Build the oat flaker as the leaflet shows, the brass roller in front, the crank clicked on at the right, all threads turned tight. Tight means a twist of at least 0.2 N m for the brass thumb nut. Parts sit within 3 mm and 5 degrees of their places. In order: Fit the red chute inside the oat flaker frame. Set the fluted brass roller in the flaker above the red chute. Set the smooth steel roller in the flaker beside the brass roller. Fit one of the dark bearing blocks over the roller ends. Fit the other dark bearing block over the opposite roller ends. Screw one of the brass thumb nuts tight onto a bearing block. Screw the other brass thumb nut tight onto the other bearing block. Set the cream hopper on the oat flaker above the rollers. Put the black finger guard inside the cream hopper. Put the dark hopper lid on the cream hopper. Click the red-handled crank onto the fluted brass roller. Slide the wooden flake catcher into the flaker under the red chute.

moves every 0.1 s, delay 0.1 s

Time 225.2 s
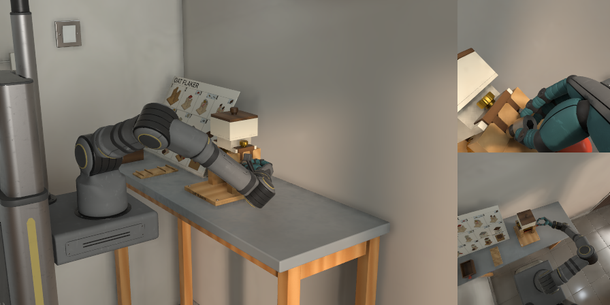C516 R515626647444503583583503556012t514527604i521550605m505552605e459580576

hold
R500499502
R499499503
R497499505
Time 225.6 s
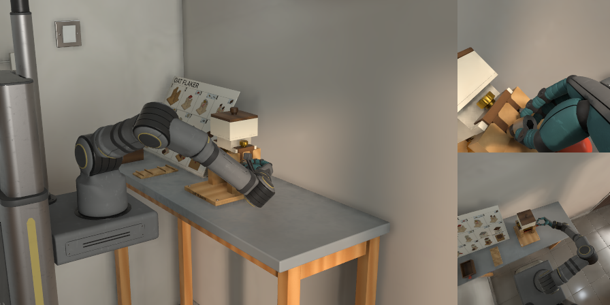C516 R515626647444503583583504556012t514527604i521550605m505552605e459580576

R495500506
R495500507501500499500
R495500507t500516495
R496499506e498502497
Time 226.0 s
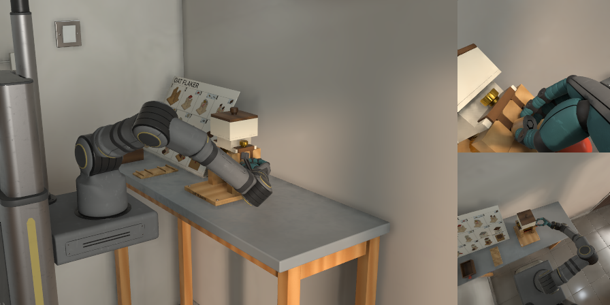C516 R513626650444503583583503556012t513527604i521550605m505552605e459580576

R497499505
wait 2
R499500503
R499500502
R501500500
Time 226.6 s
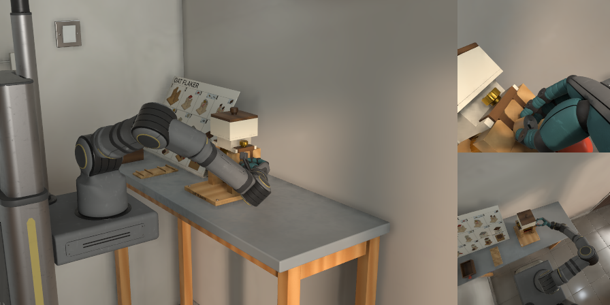C516 R513626650445503583583502555011t513527604i520550605m505552605e458580575

R502500498
R502500497
R503500497
hold
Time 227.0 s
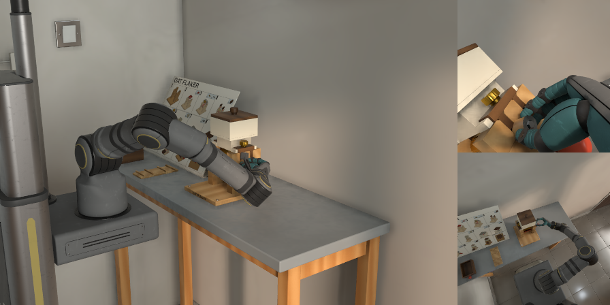C516 R514626649444503583583502556012t513527604i520550605m505552605e459581575

hold
hold
R500500500498500502500
R500500501496500505500
R500500501494500508500
